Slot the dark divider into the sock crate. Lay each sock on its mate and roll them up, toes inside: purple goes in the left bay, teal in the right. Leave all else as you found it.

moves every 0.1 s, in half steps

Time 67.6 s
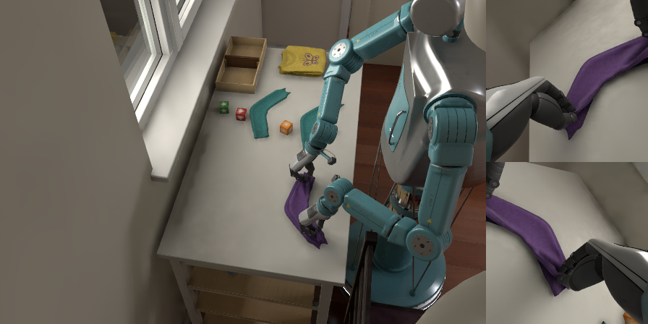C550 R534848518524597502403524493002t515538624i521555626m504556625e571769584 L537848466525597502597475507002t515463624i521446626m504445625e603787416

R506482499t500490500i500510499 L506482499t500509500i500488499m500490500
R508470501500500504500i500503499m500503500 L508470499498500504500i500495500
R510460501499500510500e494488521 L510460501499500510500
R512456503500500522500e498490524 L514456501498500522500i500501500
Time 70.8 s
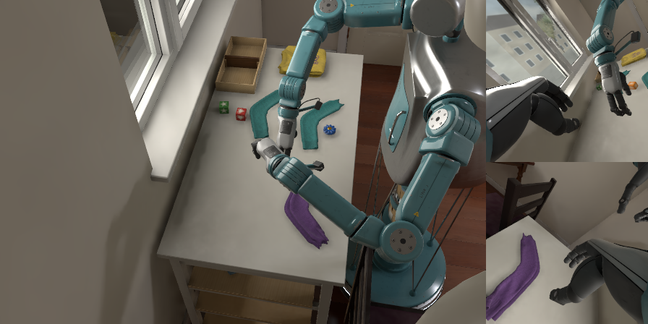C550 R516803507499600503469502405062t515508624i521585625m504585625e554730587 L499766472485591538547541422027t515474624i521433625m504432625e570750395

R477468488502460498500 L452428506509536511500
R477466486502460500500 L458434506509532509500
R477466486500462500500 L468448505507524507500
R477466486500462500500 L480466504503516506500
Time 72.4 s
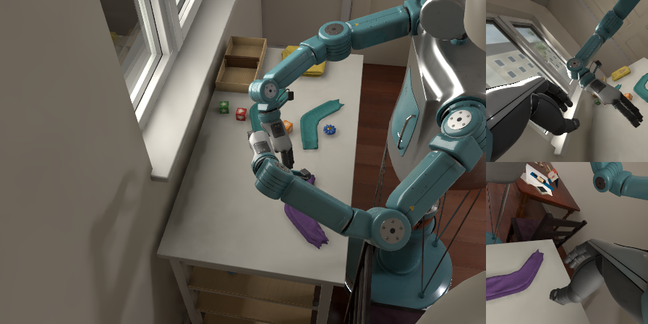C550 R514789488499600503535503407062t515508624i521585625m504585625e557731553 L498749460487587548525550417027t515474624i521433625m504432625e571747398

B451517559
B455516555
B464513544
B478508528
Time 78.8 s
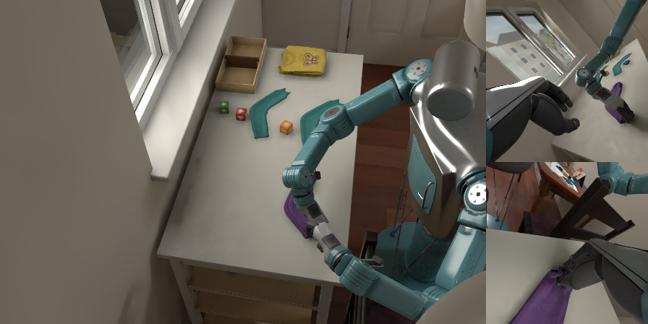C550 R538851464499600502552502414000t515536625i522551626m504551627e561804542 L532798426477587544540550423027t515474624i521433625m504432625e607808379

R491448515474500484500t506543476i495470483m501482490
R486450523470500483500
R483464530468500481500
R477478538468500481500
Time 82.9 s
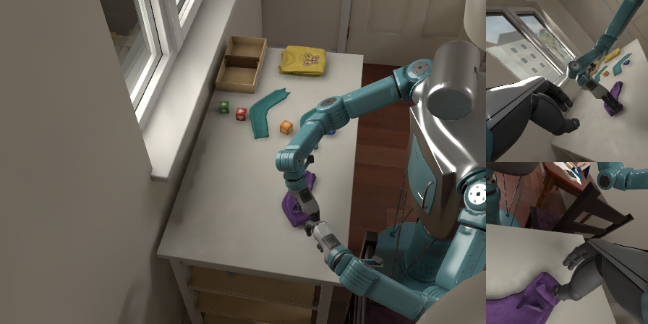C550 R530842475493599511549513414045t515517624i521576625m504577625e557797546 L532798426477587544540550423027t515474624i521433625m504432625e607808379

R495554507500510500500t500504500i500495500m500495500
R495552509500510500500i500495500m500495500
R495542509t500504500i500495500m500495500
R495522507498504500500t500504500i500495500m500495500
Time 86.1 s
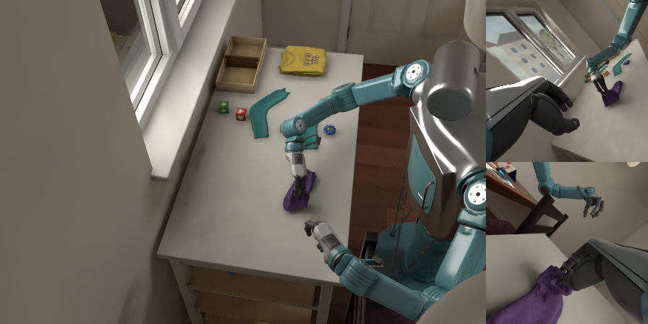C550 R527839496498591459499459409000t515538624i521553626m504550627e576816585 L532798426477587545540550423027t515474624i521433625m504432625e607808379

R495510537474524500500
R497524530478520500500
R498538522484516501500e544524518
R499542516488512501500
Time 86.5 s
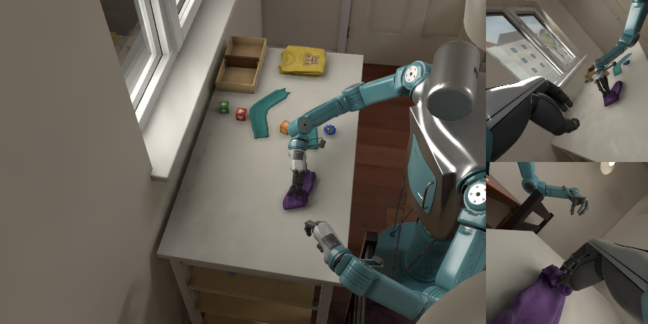C550 R525843502490583446486445418000t515538624i521553626m504551627e586822591 L532798426477587545540550423027t515474624i521433625m504432625e607808379

R499534510492508501500
R500520504
R500508500500502500500
hold
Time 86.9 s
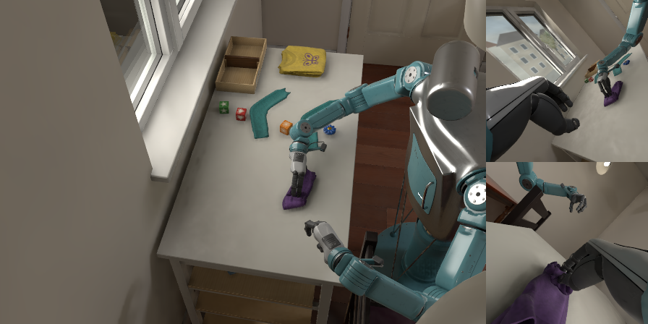C550 R525848503488581443483442421000t515538624i521553626m504551627e590825591 L532798426477587544540550423027t515474624i521433625m504432625e607808379

hold
R500500502504500500500i497471485
R500498504506500499500t504525488i498484492m500495495
R501496506510500499500t501497499i500511501m500515499
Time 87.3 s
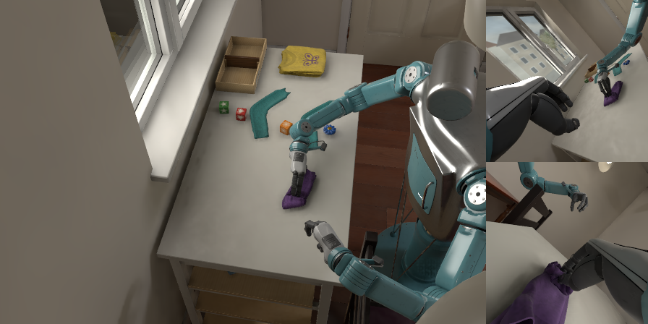C550 R525848504488583446483444419000t513539624i517554626m504552626e589824592 L532798426477587544540550423027t515474624i521433625m504432625e607808379

R503494508514500497500t501476500i501524500m500527499
R503494512518500494500t502470500i503529499m501525499
R503494516522500494500i503521498m500519499
R506492520530500493500t500489500i501509499
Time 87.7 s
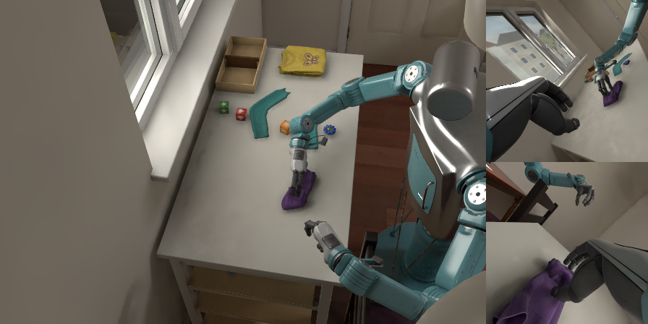C550 R526847507491590458481457412055t515512624i521582625m504580625e586819595 L532798426477587544540550423027t515474624i521433625m504432625e607808379

R504484522535500493500t500498501m500504500
R501462512535498493500
R500444496535498493500i500499500
R496450476534492495500
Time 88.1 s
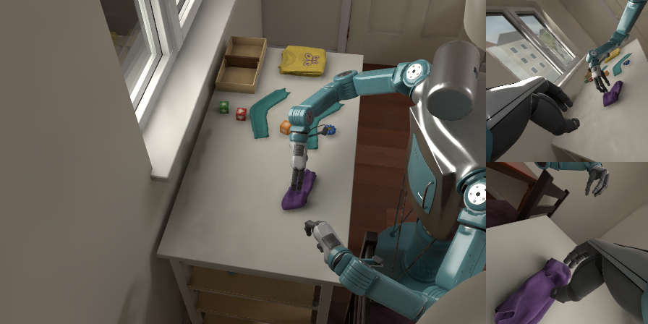C550 R527839509496599483481483403056t515511625i521583625m504583625e577810595 L532798426477587544540550423027t515474624i521433625m504432625e607808379

R493470465532484495500
R492490455530478497500
R493500448530474499500
R493506446528472499500
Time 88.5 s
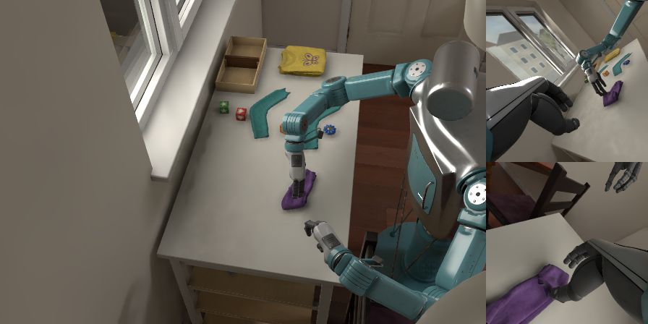C550 R525837500498600506497506400056t515511625i521582625m504583625e565804580 L532798426477587544540550423027t515474624i521433625m504432625e607808379

R493508448526474498500
R494506458522480498500
R495504472516484501500
R499502486
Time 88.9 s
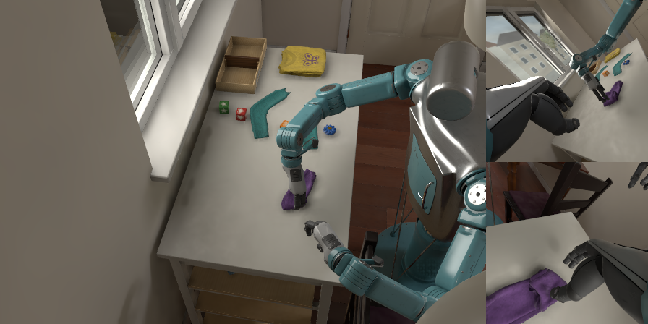C550 R524838493497598520512520403056t515511625i521582625m504583625e558799565 L532798426477587544540550423027t515474624i521433625m504432625e607808379

R499500494
R500500500500500500500
hold
R500502500t500502499i500497500m500497500
R500516500500496500500t500504499i500495500m500495500
R500532500500492500500t500505500i500495500
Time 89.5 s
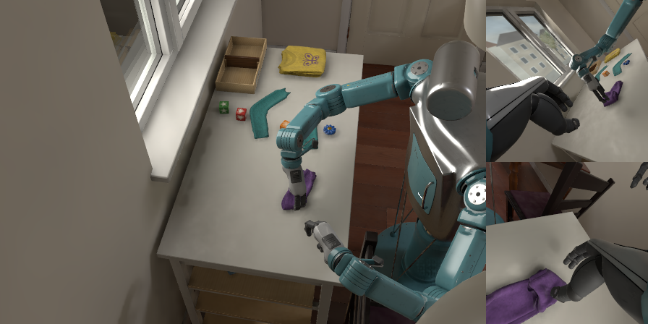C550 R524839493497598520513520403052t516513624i521580625m504580625e558799564 L532798426477587544540550423027t515474624i521433625m504432625e607808379

R500546500500490500500t499505500i500495500m500495500
R498554500500488500500i500495500m500495500
R500548500500488500500t500504500i500495500m500495500
R498536502500492500500t500504500i500495500m500495500
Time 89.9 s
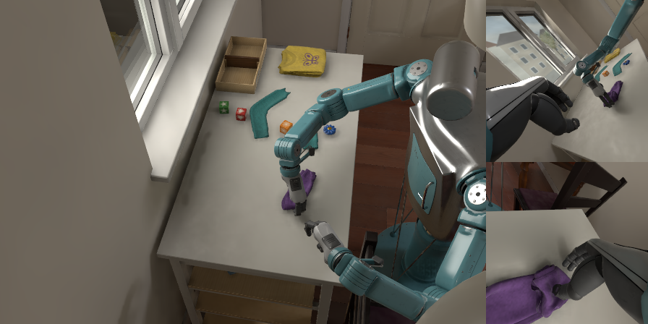C550 R524849493496598520521520404040t515518624i521573625m504574625e559803562 L532798426477587544540550423027t515474624i521433625m504432625e607808379

R499520506500496500500t500504500i500495500m500495500
R499508506t500504500i500495500m500495500
R499508508t500504500i500496500m500495500
R499508510t500504500i500496500m500495500
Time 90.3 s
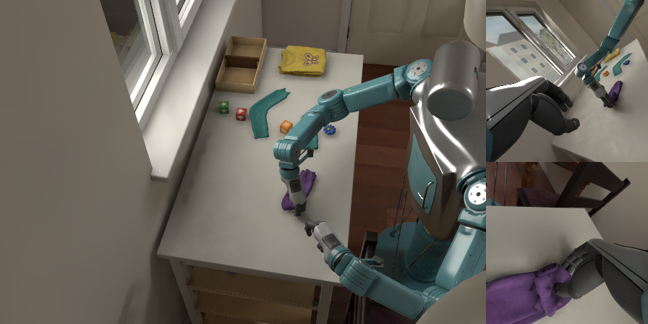C550 R524851493495598519523520405031t515521624i521567625m504568625e560804562 L532798426477587544540550423027t515474624i521433625m504432625e607808379

R499508510t500505500i500496500m500495500
R497508510i500496500m500495500
R497508510t500504500i500496500m500495500
R499508510t500504500i500496500m500495500
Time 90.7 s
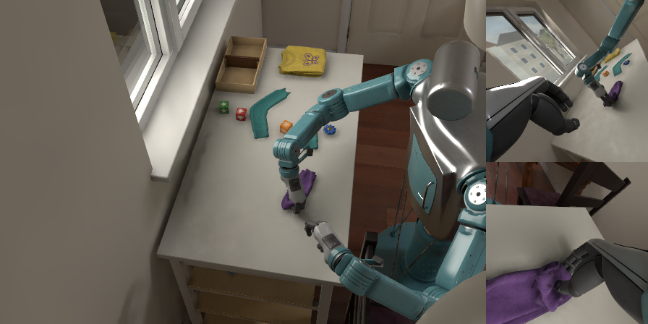C550 R523851495495598519523520405021t516526624i521562625m504562625e560804563 L532798426477587544540550423027t515474624i521433625m504432625e607808379

R499508510t499504500i500496500m500495500
R499510510t499503500i500496500m500495500
R499510510t500503500i500496500m500495500
R497510510t500503501i500495500m500495500
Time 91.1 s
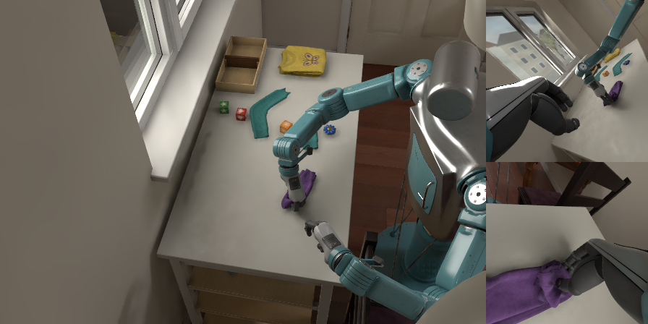C550 R523851496495598520523520405012t515531624i521559625m504557625e560804564 L532798426477587544540550423027t515474624i521433625m504432625e607808379

R497512510t500503501i500495500m500495500
R497512510t500503501i500494500m500494500
R499514510t499500500i500493499m500494499
R499514510i500492499m500493499
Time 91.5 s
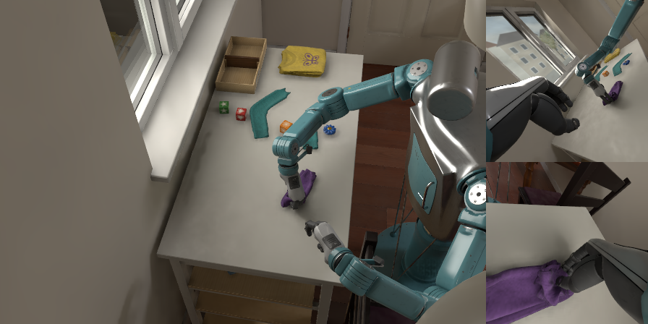C550 R523851497495598519523520405006t515533625i521555626m504552627e560804565 L532797426477587544540550423027t515474624i521433625m504432625e607808379

R499508512496504498500t500503499i500494498m500497498
R501498512492508499500t502519494i499488495m501494496
R503482514482516498500t504534486i497480490m501489493e512504541
R505466514476524496500t506543478i496474485m501485491
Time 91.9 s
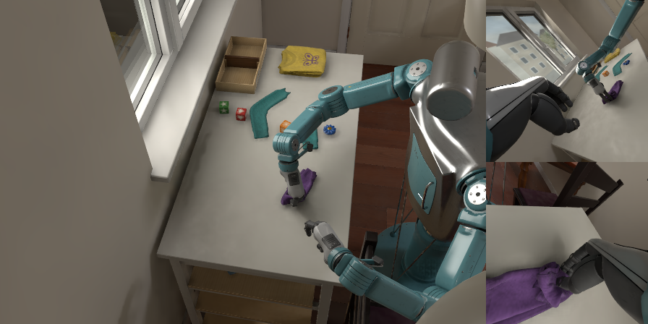C550 R523849498496599514517514402003t515533624i522551625m504551626e562805570 L532798426477587545540550423027t515474624i521433625m504432625e607808379

R507460515472528497500
R510464517472528497500
R514472521472528501500
R516478525474530502500i496473485m501483491
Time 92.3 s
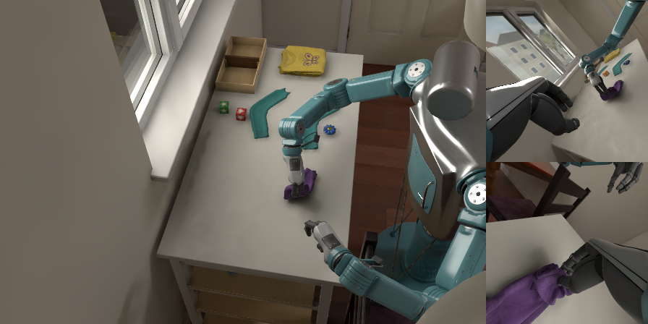C550 R525842501498600494497494400002t514535624i522551626m505551626e568808583 L532798426477587545540550423027t515474624i521433625m504432625e607808379

R519482528474530502500t506541479m501483490
R518486526474530502500
R516494527476530504500i496472485
R515502529478532506500m502482490
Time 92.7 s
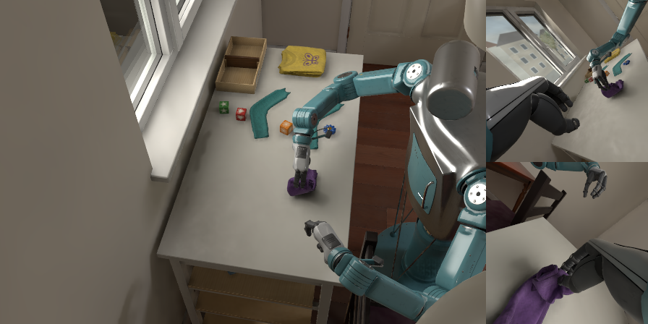C550 R529839506493597477475475406001t514535624i522552626m503552627e579811596 L532798426477587545540550423027t515474624i521433625m504432625e607808379

R511508529481532508500
R509510529481532510500t507541478i496472484
R509512527481532510500i496472484m502481489
R511514527481532510500
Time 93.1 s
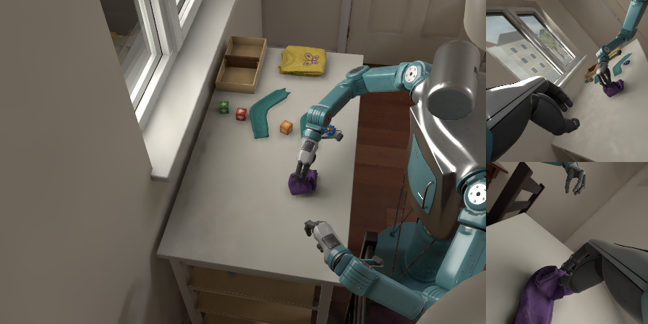C550 R530840512479592466456460420001t513535624i522551626m504552627e593814605 L532798426477587545540550423027t515474624i521433625m504432625e607808379

R511520529481530512500
R511528529479528514500
R510530525483522512500
R508526519487516509500
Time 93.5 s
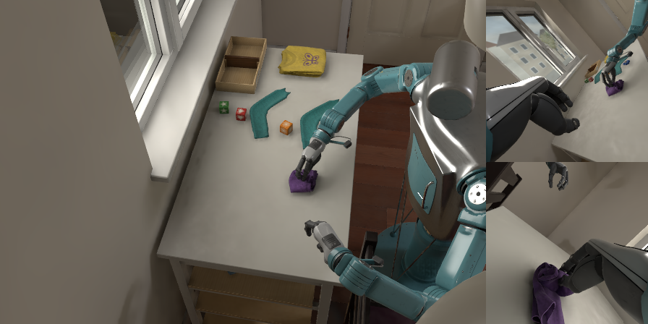C550 R532845518464584459445446436001t512535624i522550626m503552628e609820608 L532798426477587545540550423027t515474624i521433625m504432625e607808379

R503516510493508507500
R500508504
hold
hold
hold
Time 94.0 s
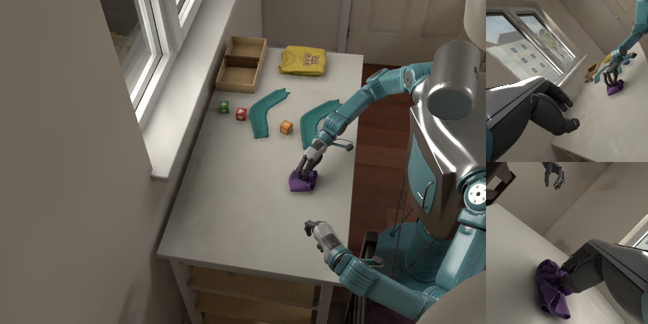C550 R532847519461581457445442440001t512535624i522550626m503552628e613822607 L532798426477587544540550423027t515474624i521433625m504432625e607808379

hold
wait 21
R500500502502500498500t508539480i496474486m503482490
R502498502506500495500t506522491i498491495m501497495
R504496504507500493500t504492500i500518501m501521500
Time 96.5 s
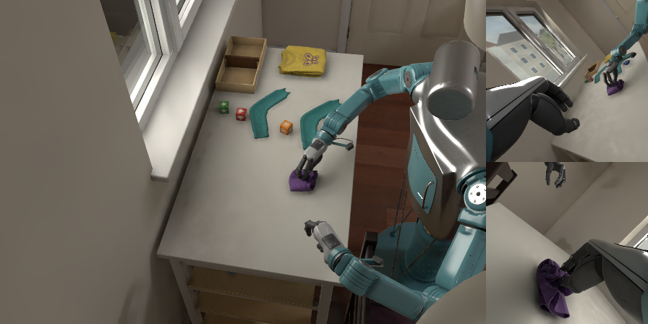C550 R533847520462583460444445438002t512536624i521552626m503555627e612822608 L532798426477587544540550423027t515474624i521433625m504432625e607808379

R505494506509500491500t503475501i500530500m501529498
R505492506513500489500t503469501i500527499m502525498
R505490506515500487500t501478500i500521498m501516498
R504484502518500482500t500492499i500509499m500506499
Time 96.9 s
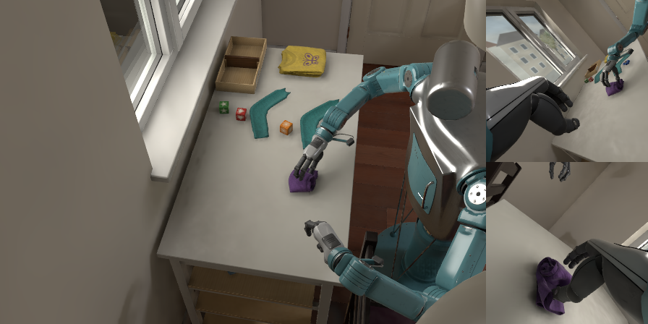C550 R534846521469589467440454434057t515510625i521581625m504582625e609820608 L532798426477587544540550423027t515474624i521433625m504432625e607808379

R500478500524500476500t500499500m500502500
R496466496528500473500t500501500
R493456493528498475500
R493462489526492480500
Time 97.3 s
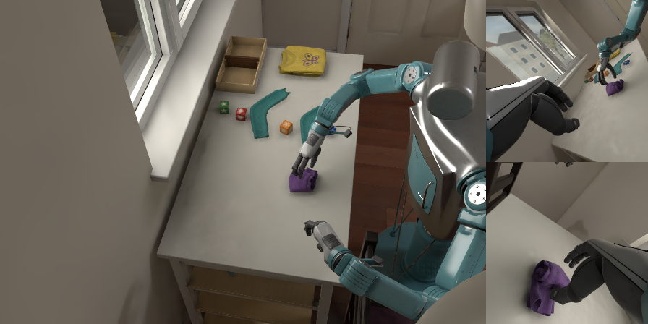C550 R534839521485598484434478428060t515509624i521585625m504584625e595817604 L532798426477587544540550423027t515474624i521433625m504432625e607808379

R490474483525484484500
R490488479521476486500
R490498477519470490500
R490504477517466492500
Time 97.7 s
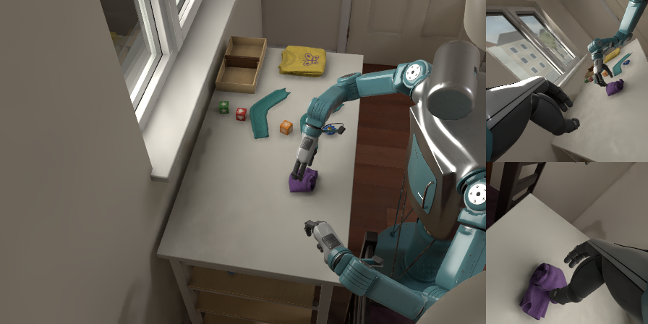C550 R532836517497600501449499414060t515509624i521585625m504584625e581813596 L532798426477587544540550423027t515474624i521433625m504432625e607808379

R490506477517466492500
R490506477517468490500
R490504475517468490500
R490504475517468492500
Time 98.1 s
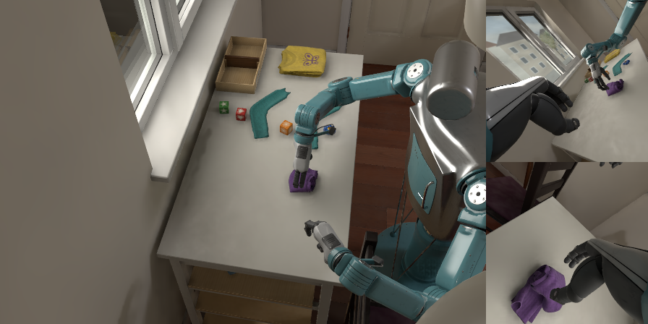C550 R530837512502599514472514405060t515509624i521585625m504584625e572810586 L532798426477587544540550423027t515474624i521433625m504432625e607808379

R490504477517470492500
R492504483514476495500
R495502488510482497500
R497502494
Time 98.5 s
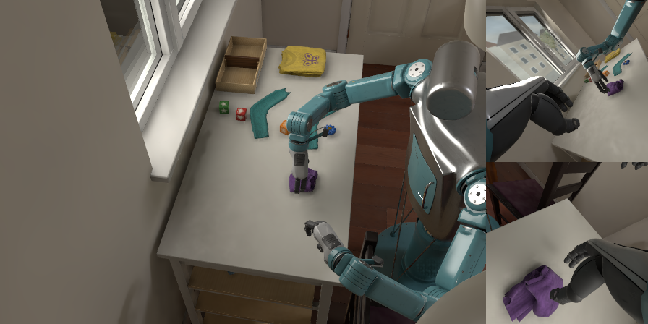C550 R529838509502597523488523404060t515509624i521585625m504584625e566807578 L532798426477587544540550423027t515474624i521433625m504432625e607808379

hold
hold
hold
R500514502500498500500t500506500i500494500m500495500
R502530502500494498500
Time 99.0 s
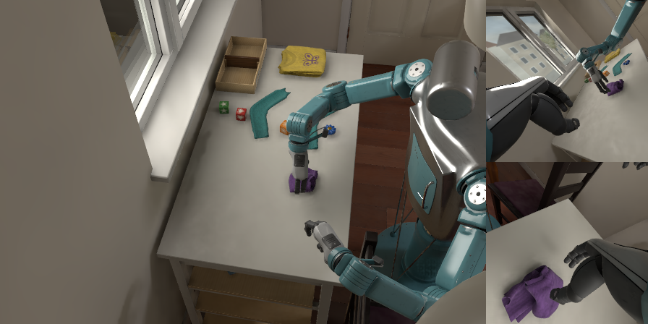C550 R529839509502597523489523403058t515510624i521584625m504583625e566807578 L532798426477587544540550423027t515474624i521433625m504432625e607808379

R502544504500492498500i500494500m500495500
R502550504500490500500t500504500i500495500m500495500
R503548506500492502500t500504500i500495500m500495500
R501538506500494502500i500496500m500495500
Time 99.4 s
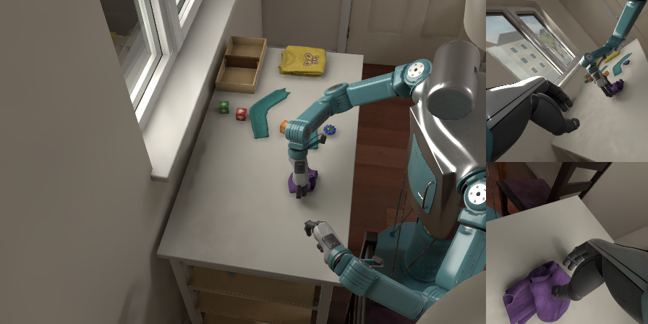C550 R529848510501597524494524403046t515516624i521577625m504577625e568811578 L532798426477587544540550423027t515474624i521433625m504432625e607808379

R501522506500496500500t500504500i500496500m500496500
R501510506i500496500m500496500
R501508508t499504500i500496500m500496500
R501508508t499504500m500496500
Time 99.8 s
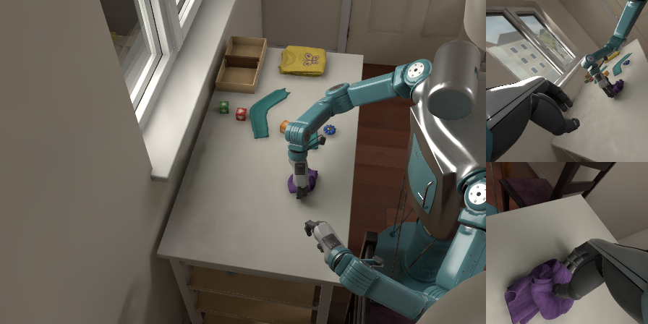C550 R529851511500597523496523403037t516519624i521571625m504571625e569811579 L532798426477587544540550423027t515474624i521433625m504432625e607808379

R499508508t499504500i500497500m500496500
R499508510t500504500m500496500
R501508510t500504500i500497500m500496500
R501508510t499504500i500497501m500496500
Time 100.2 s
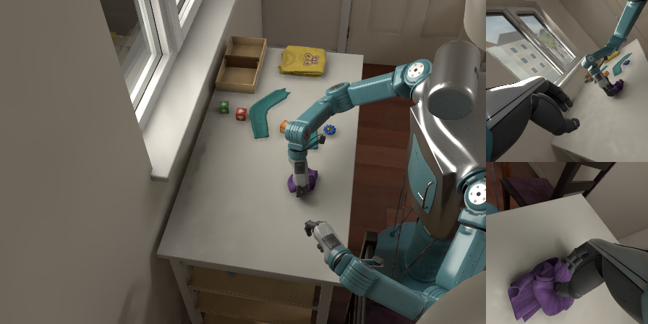C550 R529851512500597523496523403029t516523624i521568625m504566625e569811580 L532798426477587544540550423027t515474624i521433625m504432625e607808379

R501510510m500496500
R501510510t499503500i500497500m500496500
R501510510t500503500i500495500m500495500
R501512510t500503500i500495500m500495500
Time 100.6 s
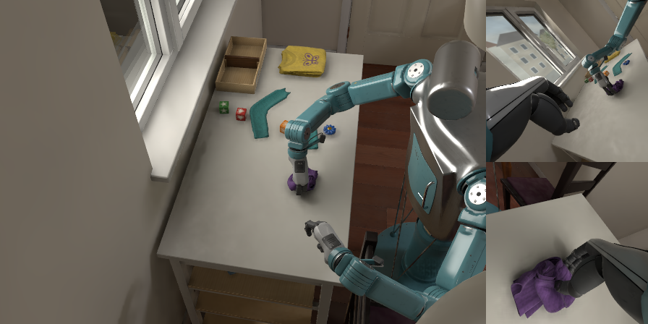C550 R529851513500597523496523403023t515526624i521564625m504563625e570811581 L532798426477587544540550423027t515474624i521433625m504432625e607808379

R501512510t500503501i500495500m500495500
R501512510i500494500m500495500
R501512512t499498501i500494500m500494500
R501514512i500493499m500494499
